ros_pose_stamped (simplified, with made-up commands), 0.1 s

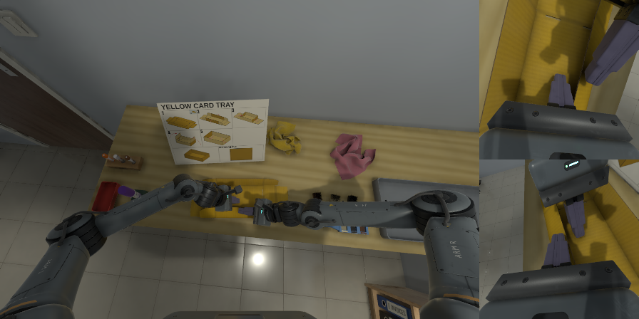R 301 -12 826, 10 78 -61, 99 -14 -1, 0. L 347 18 799, 4 -47 -88, -100 -7 -1, 0. Base. Head 0 69. Camera 216 0 1628, 36 0 -93, 0 -100 0
right_pose: {position: {x: 0.3007, y: -0.0120, z: 0.8262}, orientation: {x: -0.678, y: -0.589, z: -0.330, w: 0.291}}
right_gripper: {position: 0.0000}
left_pose: {position: {x: 0.3465, y: 0.0175, z: 0.7988}, orientation: {x: 0.708, y: -0.663, z: 0.182, w: 0.162}}
left_gripper: {position: 0.0000}
base: {forward: 0.0000, left: 0.0000, turn_left: 0.000}
head: {pan: -0.001, tilt: 1.200}

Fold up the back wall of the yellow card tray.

right_pose: {position: {x: 0.3166, y: -0.0130, z: 0.8113}, orientation: {x: -0.679, y: -0.589, z: -0.332, w: 0.287}}
right_gripper: {position: 0.0050}
left_pose: {position: {x: 0.3438, y: 0.0166, z: 0.7939}, orientation: {x: 0.709, y: -0.662, z: 0.180, w: 0.164}}
left_gripper: {position: 0.0001}
base: {forward: 0.0000, left: 0.0001, turn_left: 0.000}
